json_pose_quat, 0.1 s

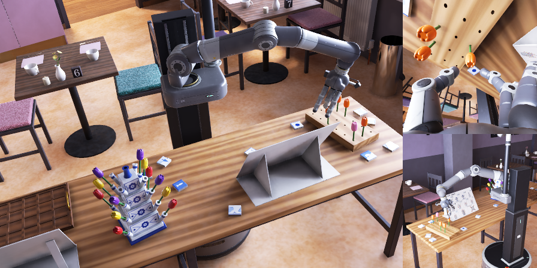R 190 663 174, -15 -18 -97, 74 -67 1, 46, tips 0 -36 176, 30 122 159, 0 34 178, -30 124 157. Base. Camera 1730 -144 1296, -79 9 -60, 19 98 -10
{"arm": {"position": [0.190, 0.663, 0.174], "rotation": [0.051, 0.907, 0.404, -0.108], "gripper": 0.046, "thumb": [0.000, -0.036, 0.176], "index": [0.030, 0.122, 0.159], "middle": [0.000, 0.034, 0.178], "ring": [-0.030, 0.124, 0.157]}, "base": [0.000, 0.000, 0.000]}

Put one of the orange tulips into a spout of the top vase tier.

{"arm": {"position": [0.190, 0.664, 0.173], "rotation": [0.047, 0.907, 0.405, -0.106], "gripper": 0.047, "index": [0.030, 0.125, 0.156]}}
